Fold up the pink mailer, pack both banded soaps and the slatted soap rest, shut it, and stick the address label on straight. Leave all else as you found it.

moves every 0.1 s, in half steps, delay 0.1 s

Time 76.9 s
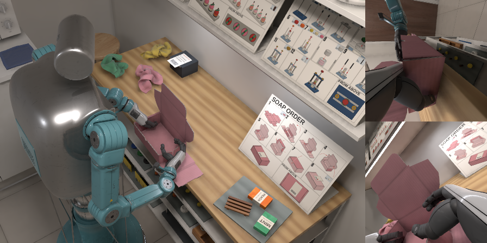C546 R495825527461508592591489539046t518517624i521578625m506577625e441801431 L473838572558571539445500583008t517464624i521442625m505441624e364792587

L479420489484500520500t501500500
L483426488479496524500t501501500m500499500
L492446485475492524500t500505500i500495500m500495500
L501466485475488522500t499507501i500494501m500494501
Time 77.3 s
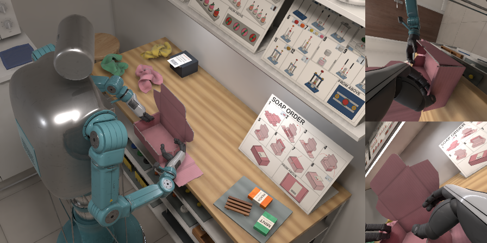C546 R495825527461508592591489539046t518517624i521578625m506577625e441801431 L469824569545585529442503581011t518466624i521440624m505439624e367789592

L505480485474486521500t498507501i500494501
L507488488472484519500
R500510502 L510492489472484519500i500498500m500499500
R497506507e502500500 L509496487472484519500t499501500
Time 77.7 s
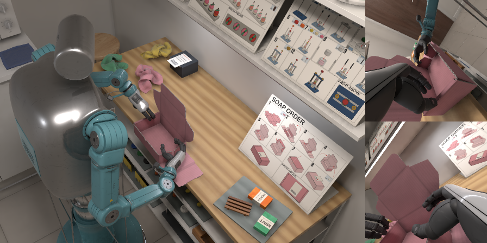C546 R495825528461508592591489539046t518517624i521578625m506577625e441801431 L470821566529594515433509573023t516472625i521434625m505434625e373791592

R494500510500502500500e505500495 L509498487474484519500
R494486510e510496483 L510498489474482519500
R501478496500496498500e523492468 L510498489474482519500
R517480457498486490500t499499500i500501500m499501500e542486451 L510498489474482519500
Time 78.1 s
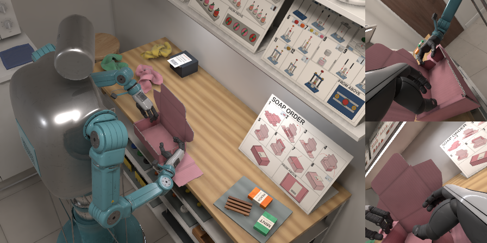C546 R494823529461509592591488540047t516516624i521578625m504578625e443800427 L471820563515599498422513562024t515473624i521433625m505434625e378792590

R529490423493476481500t500498500i500502500m500502500 L509500487474482519500i500501500
R533494412493474477500 L509502487474482519500
R530496419494476475500t500498500 L509504487473482517500
R518500438495482470500 L510504489473480517500
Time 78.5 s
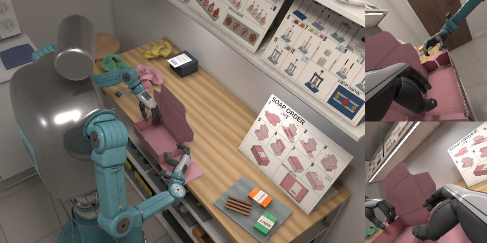C546 R500821511449521583580477555050t515515624i521579625m504579625e454796416 L473820559503598480413513548024t515473624i521434625m505434625e382794587

R508504457494490465500 L509506487475480516500
R501508471495496462500 L509508486477478516500
R498508476496498464500t500501500 L509512487478474513500
R495508481496498464500 L511516487480472511500
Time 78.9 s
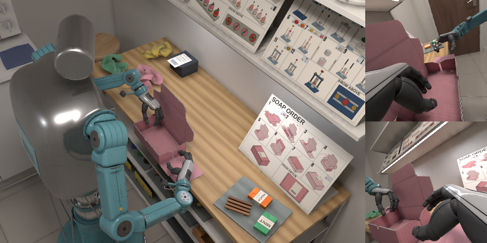C546 R501823504453538580569459560051t515514624i521580625m504580625e453794413 L474822556497593463405509531024t515473624i521434625m505434625e384796584

R494508483498500464500i500499500m500499500 L512520483484470510500t500498500
R494508483498500464500 L512526483489466507500t500494499i500502500m500501500
R494510483498500464500t500501500m499500500 L512530483495464503500t500499500i500499500m500499500e481522447
R494510483496500464500m500499500 L512534483498462500500i499500500m500501500
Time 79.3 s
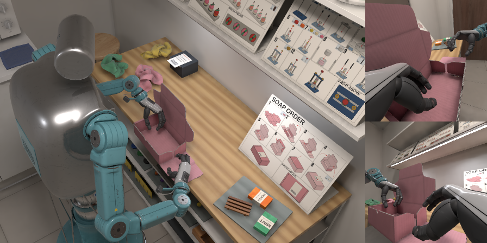C546 R500825500465551579555444561049t515515624i521579625m504579625e449794412 L477827552502589454400506506020t516469624i521435625m505434625e382800575

R494508483496500464500i500499500m500500501e480496494 L514534482499462502500
R494508483497500462500m500499500e480496494 L512534483499462502500i500501500
R494510483497500462500t500501500 L512532483500464502500e486512448
R494510483496500464500 L512532481500464502500e488508458
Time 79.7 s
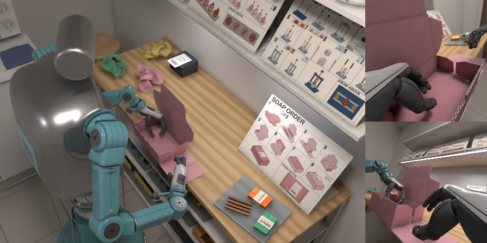C546 R500828496481561577538432563048t515515624i521578625m504578625e444793412 L481834548514588455402504478021t515471624i521435625m505435625e379803563

R492510483496500464500t500501500i500499500 L510532483500468500500e490504465
R494510483498500464500t500505500i500496500m500498500 L506524490500480500500e494502485
R492512483498500464500t499500500i500499500m500500501 L501518498500494500500e497498505
R494512483496500464500m500499500 L500518502e499498515
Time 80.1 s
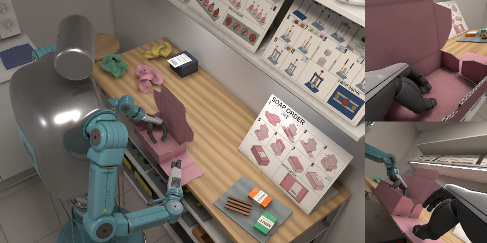C546 R499830492498565576519426564043t515518624i521576625m504577625e438793412 L482839546520588457407504464021t515471624i521435625m505436624e377804559

R494512483496500464500t500499500i500501500 L498520500m499499501e497498515
R494512483498500464500
R494512485498500464500t500501500i500499500 L494518499
R494512485495500462500 Lm499497503
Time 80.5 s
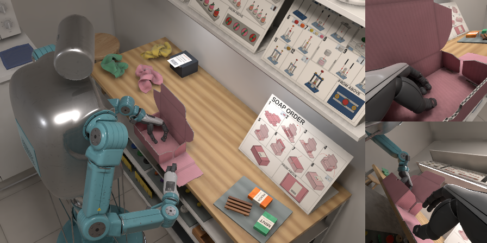C546 R498832489516565574498425566045t515517624i521577625m504577625e433793414 L483839546522588457407505464020t515471624i521435625m505438623e377803561

R492512485495500462500
R494512483496500464500t500505500i500497500m500498500e485494495 Lm499496504
R494516483496500464500t500502500i500499500e491490488
R494520483494498465500t500503500i500498500m500499500 Lm498495504
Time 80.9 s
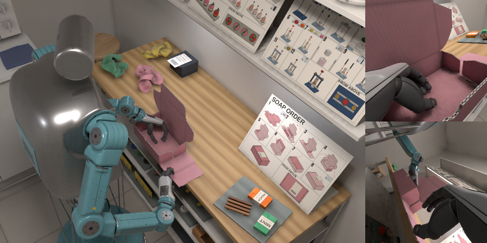C546 R497835485534561572478431569040t515520624i521574625m504575625e429792414 L483839546522588457407506464020t515471624i521435625m505438623e377804561

R492524483488494466500t500499500 Lm498493505
R490532484481490474500t500501500i500499500
R493542487475488481500t500507499i500495499m500497500 Lm499492505
R501552496471486488500t500502500i500497500 Lm499491505
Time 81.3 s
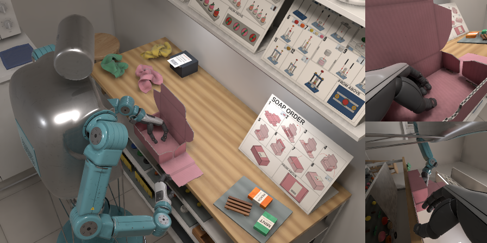C546 R496842481542561567461446574038t515521624i521573625m504575625e429791413 L483839546522588458407506464020t515471624i521435625m504438624e377803561

R514558507473486492500t500502500i500497500m500495500
R541562525484492494500t500505500i500497500m500498500 Lm499490505
R556554536495498495500t500499500i500501500m500500501
R537530526t500502500i500498500m500499500 Lm498489506
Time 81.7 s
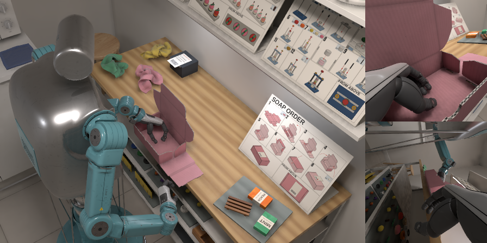C546 R503854485541567562453457577030t515526624i521569625m504571625e440796417 L483839546522588458407506464020t515471624i521435625m504438624e377803561

R512510507t500498500i500501500 Lm498488506
R502500500500500500500
Lm498487505
Lm499487505
